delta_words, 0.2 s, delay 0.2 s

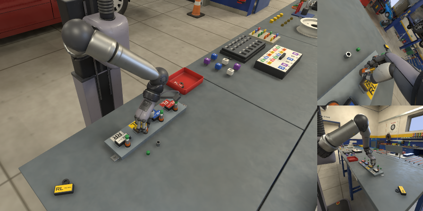R -22 629 557, 0 100 0, -55 0 -84, 11, tips 13 27 104, 20 51 106, 6 50 106, -8 34 52. Base. Camera 1524, 3 68 74, 100 -4 0

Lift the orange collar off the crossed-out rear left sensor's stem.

R right 4 up 48 close 11t501507498i499496499m500498499r500501498 B500500500
